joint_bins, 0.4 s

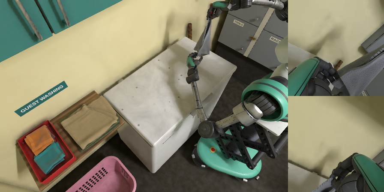R joints 119 32 -82 97 66 -83 71, 566 -44 1233, 25 11 -96, 97 -8 24, 0, tips 15 47 121, 23 56 126, 4 54 124, -13 50 122, -28 52 109. L joints 24 37 -29 107 85 -25 43, 532 27 998, 3 -99 -13, -100 -3 0, 27, tips 15 -26 124, 21 -68 125, 4 -69 125, -12 -70 122, -28 -71 109. Torso joints 262. Base. Camera 29 894 1906, 45 -34 -83, -64 -77 -4

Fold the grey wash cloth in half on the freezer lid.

128 128 128 128 128 128 128 0 128 128 128 128 128 128 128 128 128 128 128 128 128 128 128 129 126 126 128 122 129 133 75 128 129 129 128 127 128 128 128 128 128 128 128 128 128 128 128 128 128 128
